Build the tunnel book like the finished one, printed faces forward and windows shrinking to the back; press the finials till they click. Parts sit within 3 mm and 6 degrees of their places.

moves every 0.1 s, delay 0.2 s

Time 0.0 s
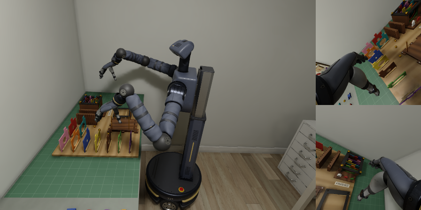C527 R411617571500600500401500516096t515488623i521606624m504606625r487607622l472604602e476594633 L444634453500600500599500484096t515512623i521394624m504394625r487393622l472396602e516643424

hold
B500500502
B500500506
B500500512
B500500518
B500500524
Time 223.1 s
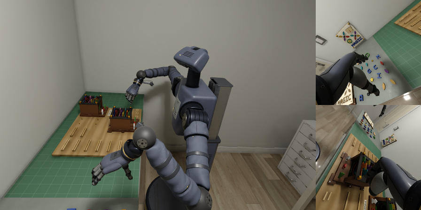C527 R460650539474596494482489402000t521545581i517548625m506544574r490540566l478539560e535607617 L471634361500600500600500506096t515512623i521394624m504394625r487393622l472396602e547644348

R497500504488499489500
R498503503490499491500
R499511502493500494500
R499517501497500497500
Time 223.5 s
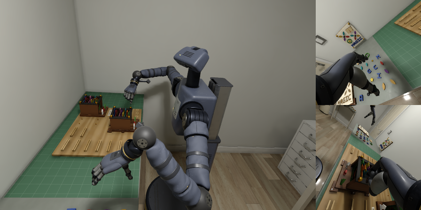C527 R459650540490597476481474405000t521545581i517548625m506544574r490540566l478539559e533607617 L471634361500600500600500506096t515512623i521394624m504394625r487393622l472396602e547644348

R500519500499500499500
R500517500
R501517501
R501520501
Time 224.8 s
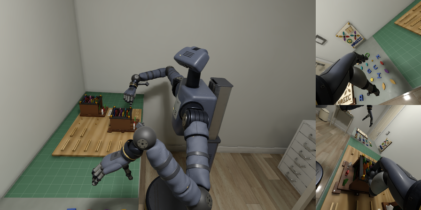C527 R459656541494595471480470407000t521545581i517548625m506544574r490540566l478539559e532608616 L471634361500600500600500505096t515512623i521394624m504394625r487393622l472396602e547644348

R467493498
R457498498
R453501497
R457501497500500500500
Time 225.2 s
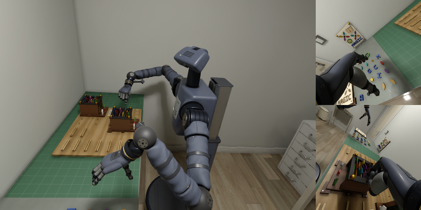C527 R448652540494596471480471406000t521545581i517548625m506544574r490540566l478539559e523606615 L471634360500600500600500506096t515512623i521394624m504394625r487393622l472396602e548643348

R466502498
R479508499
R490515500e491500494
R497517500e495502498
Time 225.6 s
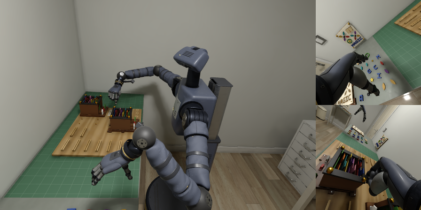C527 R431653539495596471480471406000t521545581i517548625m506544574r490540566l478539559e507606608 L471634361500600500600500506096t515512623i521394624m504394625r487393622l472396602e548643348

R500516500
R501521501
R500526502
R500526502
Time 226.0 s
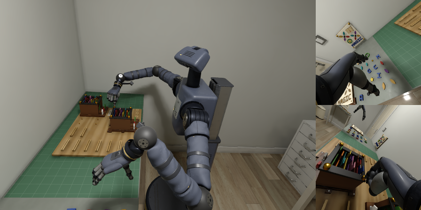C527 R429656538493595470481469407000t521545581i517547624m506544574r490540566l478539559e505607607 L472634360500600500600500505096t515512623i521394624m504394625r487393622l472396602e548643348

R500526502i500502501
hold
hold
R500516501i499503501
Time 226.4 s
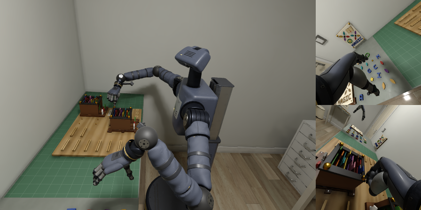C527 R429656538492595469481468407000t521544581i517547624m506544574r490540566l478539559e505607607 L472634360500600500600500505096t515512623i521394624m504394625r487393622l472396602e548644349

R500506501
R500496497
R500487492
R502486478i500501500e494491496
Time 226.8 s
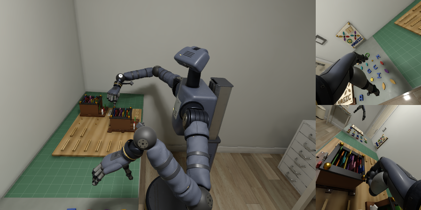C527 R429656538494595471480470407000t521544581i517548625m506544574r490540566l478539559e505607607 L471634361500600500600500506096t515512623i521394624m504394625r487393622l472396602e548644348

R504492466i500499500e490492494
R503498456i500499500e484495490
R502500451i500499500e479495486
R503500454e479494485
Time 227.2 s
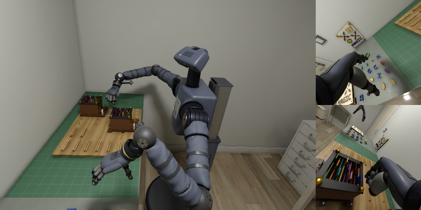C527 R430652527494596471480471406000t521544581i517549625m506544574r490540566l478539559e502605605 L471634360500600500600500506096t515512623i521394624m504394625r487393622l472396602e548643348

R503501461
R502508474
R501515487
R500518497
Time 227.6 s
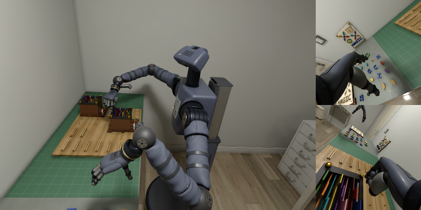C527 R431652508494596472480471406000t521544581i517548625m506544574r490540566l478539559e494602599 L471634360500600500600500506096t515512623i521394624m504394625r487393622l472396602e548643349

R500518500
R501521502
R500525502
R500526501i500499500
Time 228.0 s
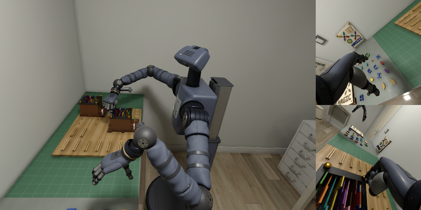C527 R431656506493595470480469407000t521544581i517548625m506544574r490540566l478539559e492605598 L471634361500600500600500505096t515512623i521394624m504394625r487393622l472396602e548643349

hold
hold
R500518501e498499498 Le500500499
R500509501
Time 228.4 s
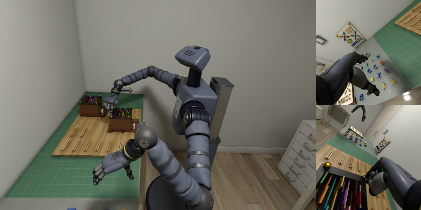C527 R431656506492595469480468407000t521544581i517548625m506544574r490540566l478539559e492606598 L472634361500600500600500505096t515512623i521394624m504394625r487393622l472396602e548643349

R502498501i500498499
R506489501
R517486501
R529490502i500499500
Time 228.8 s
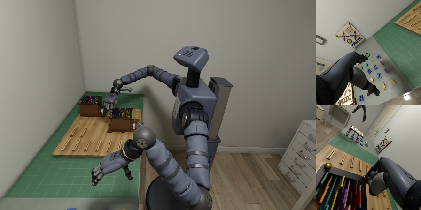C527 R432655506494596471480470407000t521544581i517547624m506544574r490540566l478539559e492604598 L470634361500600500600500506096t515512623i521394624m504394625r487393622l472396602e548643348

R539496503e523494516
R545499503i500501500e528495518
R545499503e528497516
R540500503e525500513
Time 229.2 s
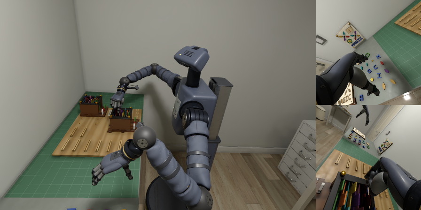C527 R446652507494596471480471406000t521544581i517547624m506544574r490540566l478539559e499601603 L471634361500600500600500506096t515512623i521394624m504394625r487393622l472396602e548643348

R527506501
R515513501i500502501
R506517501
R502517500
